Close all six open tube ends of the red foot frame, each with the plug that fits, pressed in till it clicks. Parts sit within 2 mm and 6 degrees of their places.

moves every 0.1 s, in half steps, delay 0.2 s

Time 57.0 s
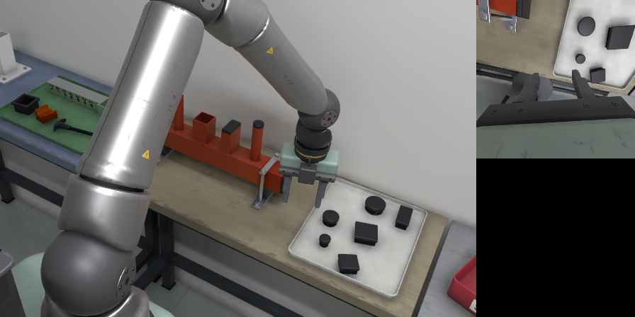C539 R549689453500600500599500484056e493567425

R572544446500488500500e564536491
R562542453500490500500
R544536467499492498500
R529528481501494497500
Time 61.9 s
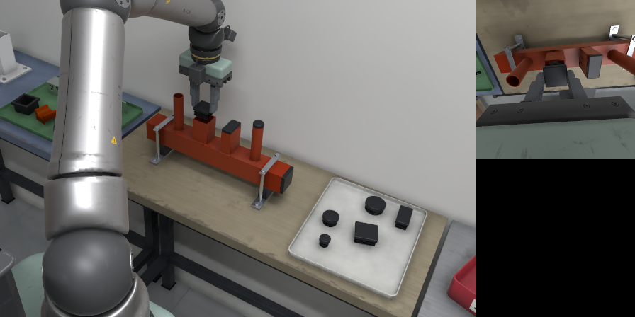C539 R491670516500600500586500449039e452576441

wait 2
R502508499
R502516499
R500520500
R500520500
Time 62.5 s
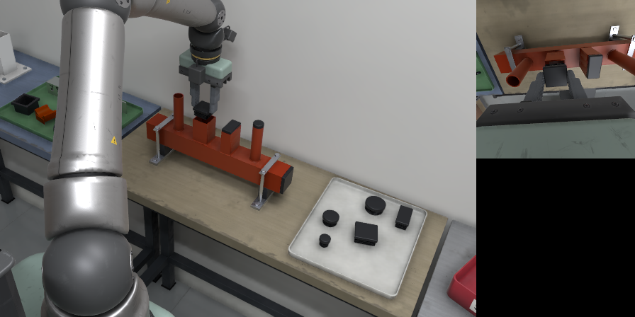C539 R491671515500600500586500450039e452577442

R500522500
R500526500
R500530500
R500538500
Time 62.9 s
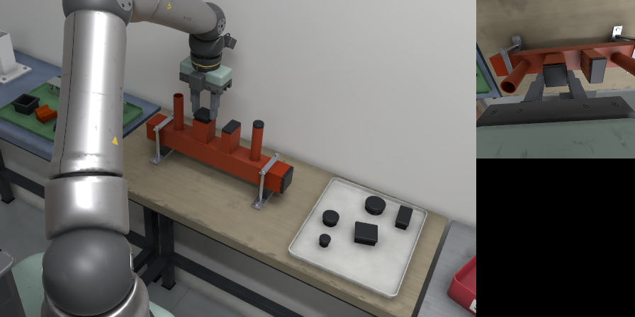C539 R491676516500600500586500450039e453579443

R500542500
hold
hold
R500516500
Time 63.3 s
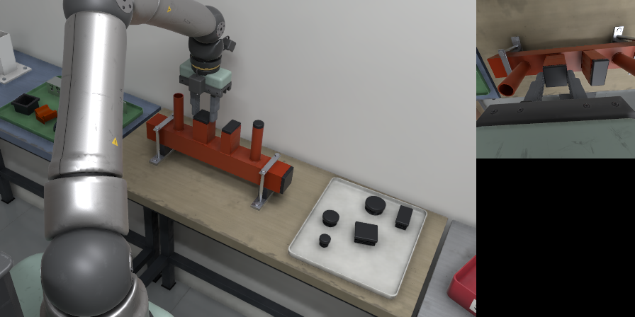C539 R491676516500600501586500450039e453579443

R500498500
R500494500
hold
R502492499
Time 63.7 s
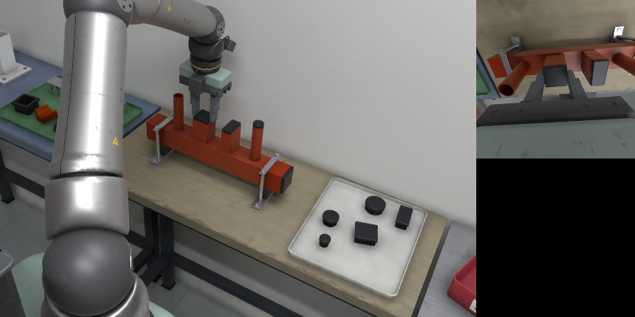C539 R491676516500600501586500450039e453579443

hold
R500492500500500500515
hold
R499498498
hold
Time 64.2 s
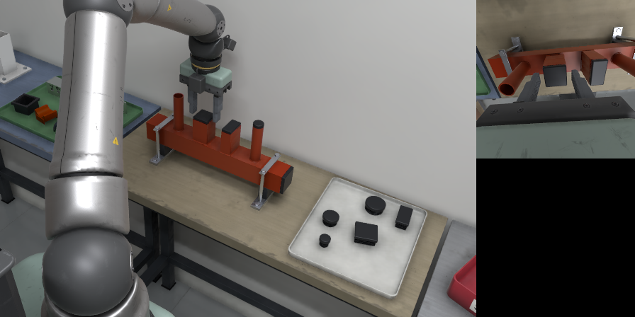C539 R491675516500600501586500450054e453578442

hold
hold
R504488494e494496496
R511476484500500500487
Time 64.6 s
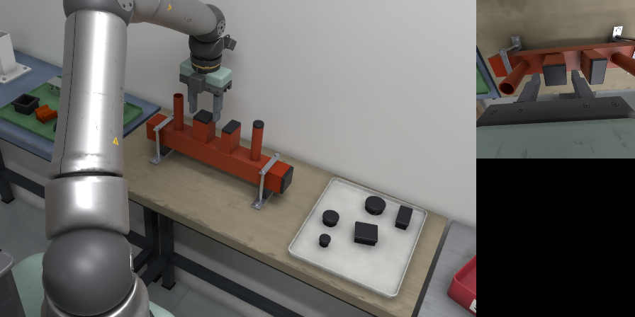C539 R491675515500600501586500450054e453578442

R526474464
R544482445
R554492430
R559502421
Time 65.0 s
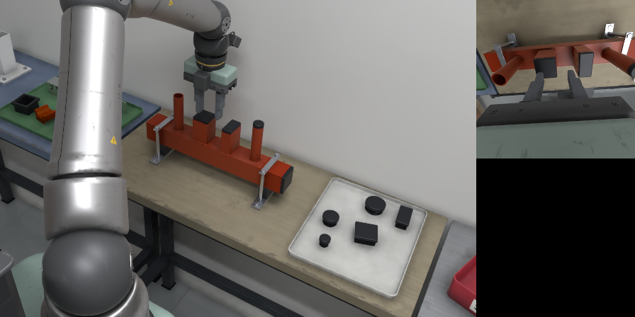C539 R496670508500600501586500450041e454572438

R563510419
R563516419
R564522423e529486487
R567526429
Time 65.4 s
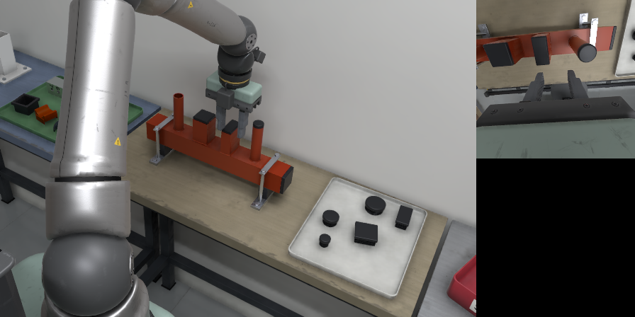C539 R510672490500600501586500450041e460565431

R571534438
R573540443
R576546449
R575548453
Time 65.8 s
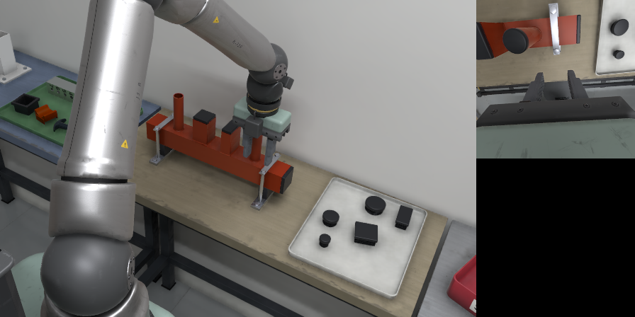C539 R525680476500600501586500450041e470565431

R577548452
R576546450e557530510
R577544448
R574544449
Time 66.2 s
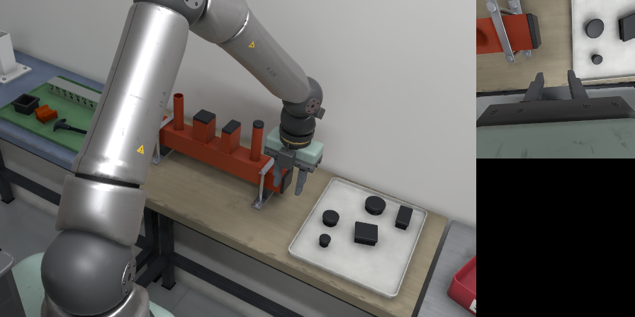C539 R542690465500600501586500450041e483571433

R569544454
R557544461
R539538474
R522528486
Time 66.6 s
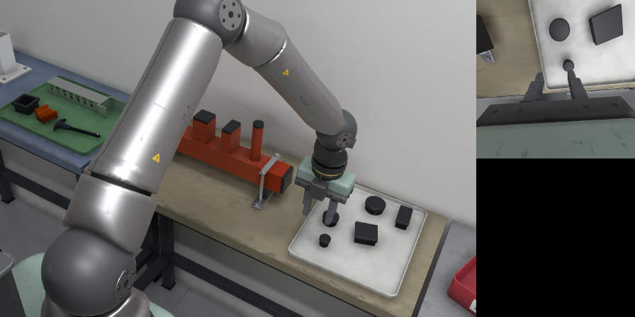C539 R557700455500600500586500450041e497577432

R510516493
hold
hold
hold
